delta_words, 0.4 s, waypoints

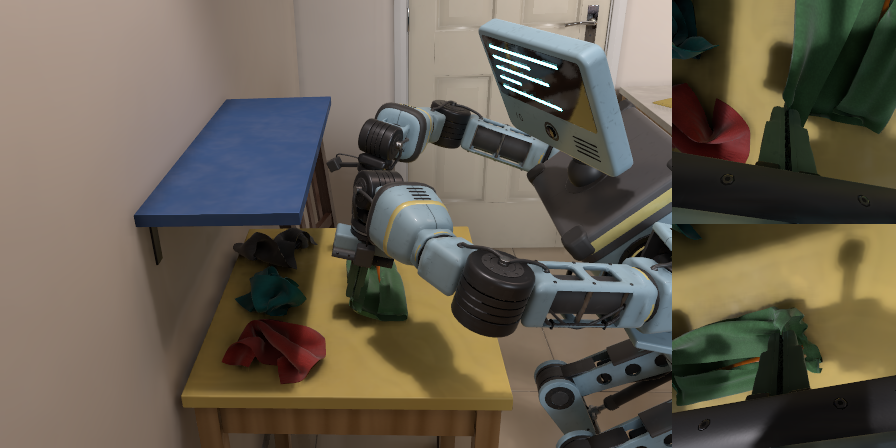R 26 624 1244, -21 98 0, 6 1 100, 2. L 3 649 1050, -24 97 1, 97 24 -5, 2. Base. Camera 715, -2 44 90, 100 5 0

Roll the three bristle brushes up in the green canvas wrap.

R right 41 up 19 away 3 tipaway 0 open 1 L right 44 up 22 away 1 tipright 1 open 1
